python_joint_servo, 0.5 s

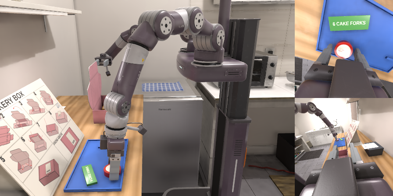R joints 19 78 11 45 -102 -103 45, 574 -143 1149, 3 100 1, 100 -3 0, 39. L joints 43 66 16 69 9 24 -40, 435 512 922, 12 2 -99, 18 -98 0, 72. Torso joints 887. Base. Camera 328 1149 1378, -1 -95 -32, -100 2 -1
right.servo_j([0.340, 1.363, 0.186, 0.785, -1.782, -1.795, 0.779])
right.gripper.move(0.039)
left.servo_j([0.742, 1.151, 0.272, 1.208, 0.158, 0.413, -0.704])
left.gripper.move(0.072)
torso.move(0.887)
base.move(0.000, 0.000, 0.000)

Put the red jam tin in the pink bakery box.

left.servo_j([0.743, 1.149, 0.273, 1.209, 0.165, 0.411, -0.712])
left.gripper.move(0.045)
